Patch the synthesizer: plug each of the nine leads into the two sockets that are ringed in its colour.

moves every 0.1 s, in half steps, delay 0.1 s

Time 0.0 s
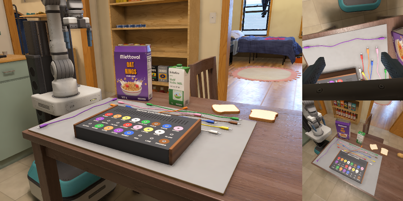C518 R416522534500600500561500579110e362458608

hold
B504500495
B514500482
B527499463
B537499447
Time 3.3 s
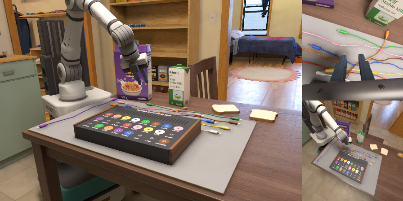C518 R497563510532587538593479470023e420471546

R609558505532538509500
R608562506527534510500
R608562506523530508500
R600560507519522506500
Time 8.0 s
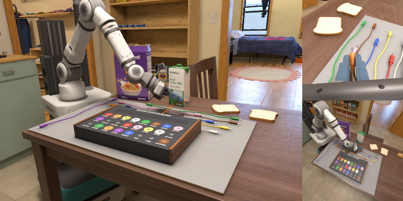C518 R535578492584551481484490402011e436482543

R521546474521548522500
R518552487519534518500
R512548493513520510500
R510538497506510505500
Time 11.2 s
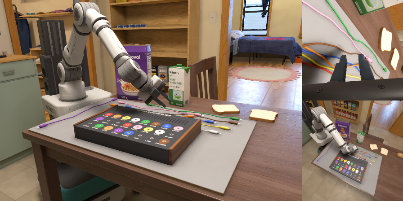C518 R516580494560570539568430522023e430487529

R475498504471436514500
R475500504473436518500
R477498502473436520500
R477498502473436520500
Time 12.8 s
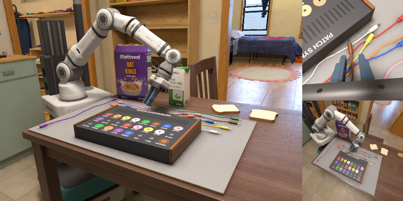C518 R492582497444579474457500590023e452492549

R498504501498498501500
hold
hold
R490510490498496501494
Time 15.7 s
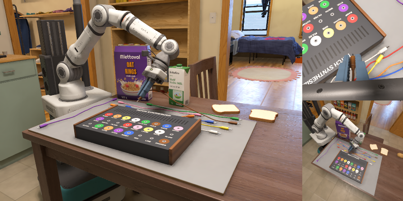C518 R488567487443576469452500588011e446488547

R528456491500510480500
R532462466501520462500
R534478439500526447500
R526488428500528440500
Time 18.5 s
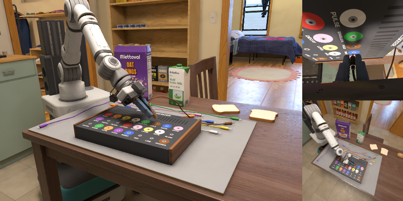C518 R501574445566566465547500589011e420482528

R496492505503498508500
R498492504505498514500
R502494503509498518500
R504494502512498523500
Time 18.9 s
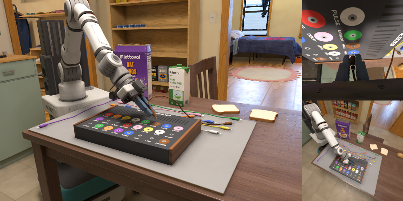C518 R500573445561572468546501589011e421482529

R504494502516498528500
R506494501519496536500
R504496499521496544500
R505502496521498547500
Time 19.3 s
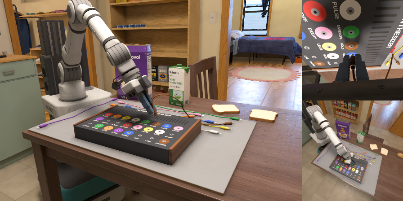C518 R501572446546586478544500590011e424485527

R503506498517498540500
R502506499512498523500
R498504501
R498502501
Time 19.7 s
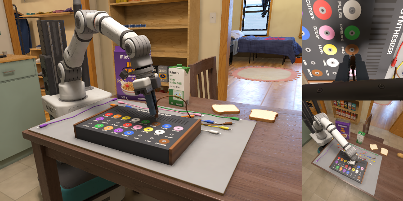C518 R502573445520597490542501591011e433496521

hold
hold
hold
R497502500
R496504498
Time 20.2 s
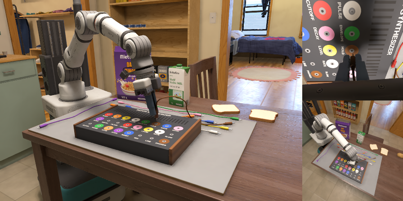C518 R502573445520597490542501591011e433495521

R496506498
R498510501
R500512500
R500510500
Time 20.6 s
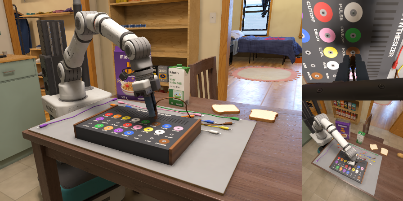C518 R501575445520597490542501591011e433496521

R500510500
R500510500
R500512500
R500514500
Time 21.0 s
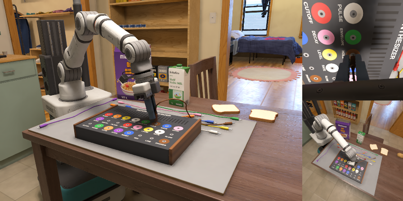C518 R501577445520597490542501591011e433496520

R500516500
R500516500
R500520500
R500524500
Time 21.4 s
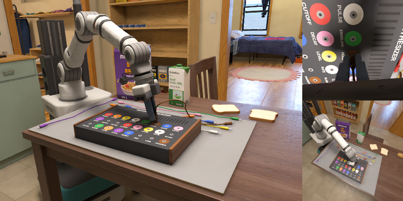C518 R501578445521597489542501591011e433496520

R500526500
R500520500
R500514500
R500508500
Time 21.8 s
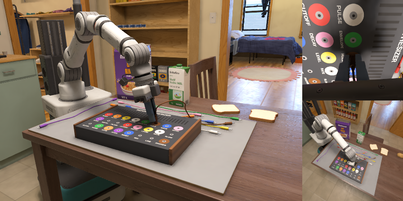C518 R501579445521597489542501591011e433497520

R500504500
R500500500
R500496500
hold
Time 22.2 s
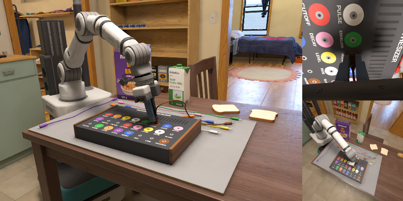C518 R501579445520597490542501591011e433497520

hold
R500498500498500501512
R500500500
hold
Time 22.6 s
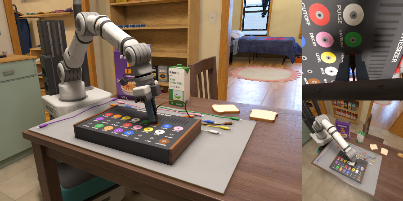C518 R501579445519598490542501591012e434497520

hold
R497490502
R492474503502500499500
R486444505502502499500
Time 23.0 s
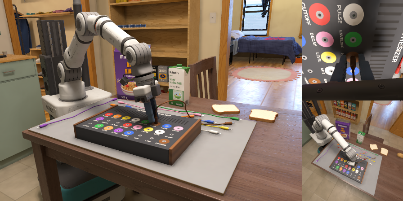C518 R501578445519598490542501591023e433496521

R483420508502508496500
R487404512507520492500
R495404514513534488500
R524420515517546482500
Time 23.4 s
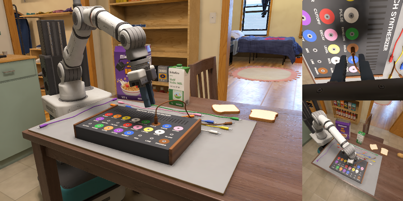C518 R498563447522597490549498587023e429490524

R555438516520552480500
R575458516524556479500
R580476517529560478500
R576490521532562479500
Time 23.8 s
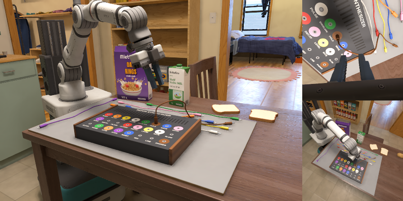C518 R508549450532594494576478561023e430490525

R574500525532564479500
R569510528534562479500
R561520531537562479500
R556528531538560481500
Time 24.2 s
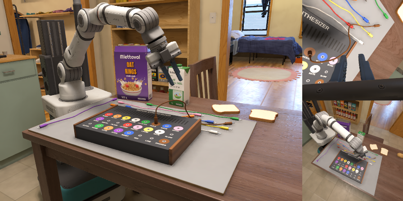C518 R524548456545589498589456513023e435494525

R553528530540560483500
R552532526542560483500
R554534525544558485500
R554536519546556485500
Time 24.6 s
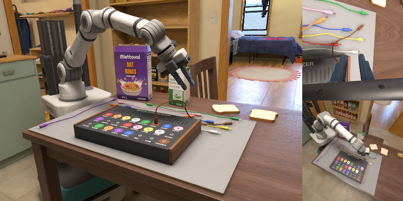C518 R537556463557582502573450454023e439496527

R558538514546556485500
R562542509546554485500
R565546506548552487500
R568554504549552488500
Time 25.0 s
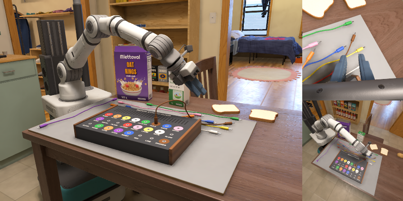C518 R550565466567574504541468415023e446504525

R570562503548548487500
R553570500537536489500
R528570494525524494500
R512552496515514496500
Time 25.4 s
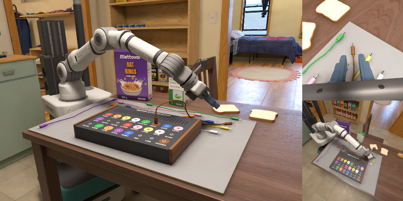C518 R563579466573568504510495401023e453517522

R504532499506506498500
R502512499502502499500
R500504500
hold
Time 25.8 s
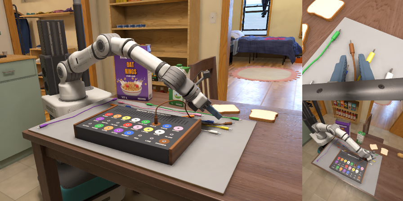C518 R564585465574567504506500400023e454520521

hold
hold
hold
R511504502
R522510503
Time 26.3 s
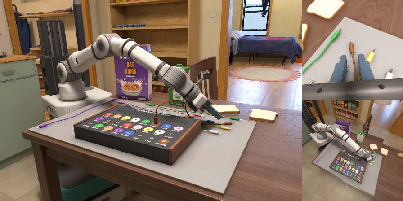C518 R564585465574567504506500400023e454520521

R534520505
R535522503
R530524503
R523520500
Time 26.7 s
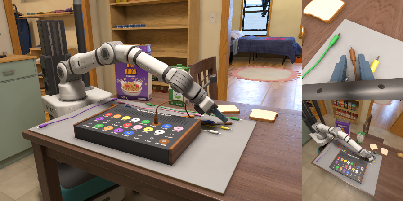C518 R571589466574567504506500400023e458528521

R516516501
R508512501
R504506502
hold
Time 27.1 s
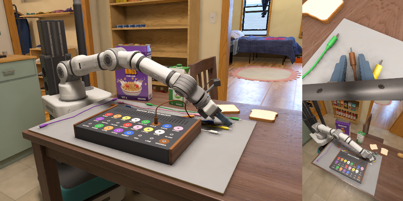C518 R574592466574567504506500400023e460536521

hold
R499500498500500500478
hold
hold
hold
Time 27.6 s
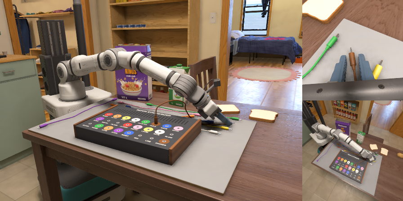C518 R574592466574567504506500400019e460536521

hold
hold
hold
hold
R493492500
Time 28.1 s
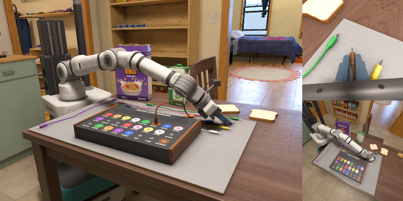C518 R574592466574567504506500400010e460536521

R484478499498498501500
R466454495493494500500
R448438494486488501500
R422432493477476502500
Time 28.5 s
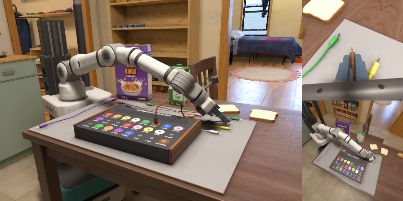C518 R571588466574567504508498400010e458528521

R407440493468466504500
R404448492461460502500
R407452493457456503500
R413456491454452505500
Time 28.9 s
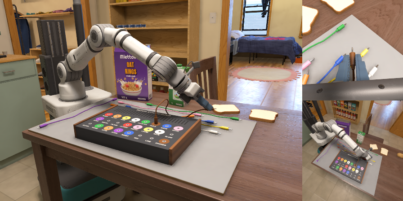C518 R553575464573569505529476408010e446507522

R418460491451452505500
R423464491452450503500
R427464490452450503500
R430466490451450505500
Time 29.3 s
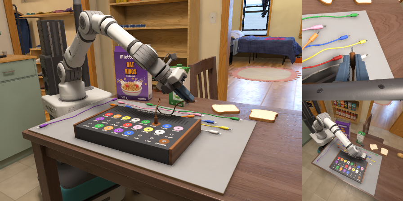C518 R532565462569572505561445443010e433492525

R431466492450450503500
R432468493450450503500
R433472491451450505500
R436474485451450505500
